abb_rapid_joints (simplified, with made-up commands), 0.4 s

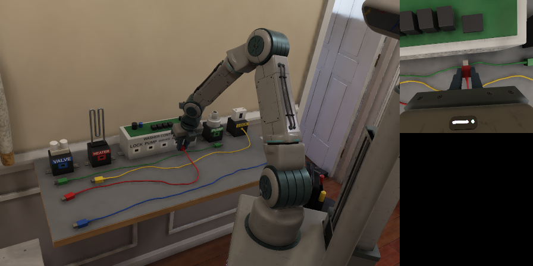R joints 62 31 24 118 -43 20 44, 428 -349 47, 20 -23 -95, -75 -66 0, 19. Torso joints 520. Base. Camera 186 769 779, 14 -85 -50, -97 -21 10
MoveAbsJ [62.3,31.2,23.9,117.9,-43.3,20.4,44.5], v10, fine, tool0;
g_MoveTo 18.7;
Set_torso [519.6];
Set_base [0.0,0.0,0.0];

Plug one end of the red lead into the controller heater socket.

MoveAbsJ [63.3,32.0,25.0,116.6,-42.9,21.2,42.6], v20, fine, tool0;
g_MoveTo 0.0;
Set_base [-0.3,0.0,0.0];
